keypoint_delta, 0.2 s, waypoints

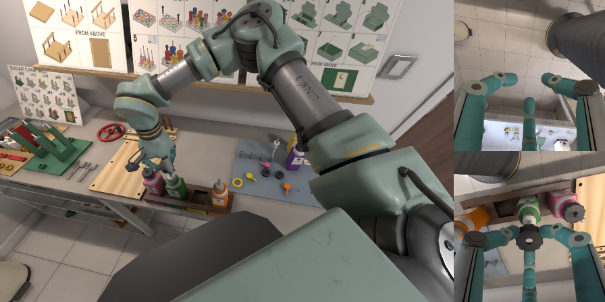R -195 452 314, -1 100 0, -62 -1 78, 32, tips 0 -24 145, 21 12 146, -22 13 146. L -487 106 -38, 0 100 0, 88 0 47, 40, tips 0 28 146, 24 -14 146, -24 -14 146. Head -25 50. Camera 690, 0 77 64, 100 0 0

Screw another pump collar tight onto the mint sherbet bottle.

R500507500492500511510500488t500520490i472485483m527484484 L500500500504500502496500498t500500500i500500500m500500500
